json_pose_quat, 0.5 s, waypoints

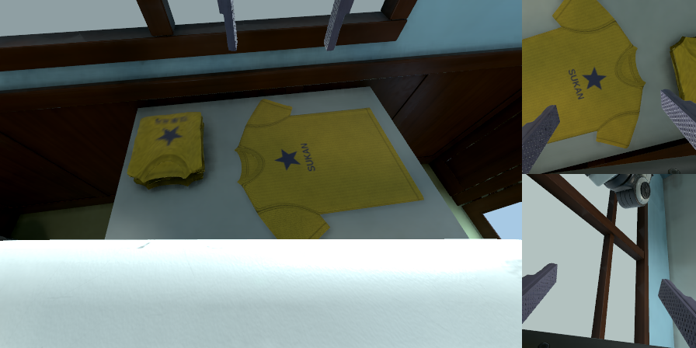R 446 -279 1286, 42 72 56, -71 -12 69, 128. L 439 -30 1114, 0 0 -100, 0 100 0, 128. Base. Head 0 60. Camera 137 0 1256, 50 0 -87, 0 -100 0
{"right": {"position": [0.446, -0.279, 1.286], "rotation": [0.469, -0.014, 0.471, 0.747], "gripper": 0.128}, "left": {"position": [0.439, -0.030, 1.114], "rotation": [0.000, 0.001, -1.000, 0.000], "gripper": 0.128}, "base": [0.000, 0.000, 0.000], "head": [-0.002, 1.050]}

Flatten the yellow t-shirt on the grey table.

{"right": {"position": [0.561, -0.342, 1.152], "rotation": [0.175, 0.480, 0.354, 0.783]}, "left": {"position": [0.439, -0.030, 1.115]}}
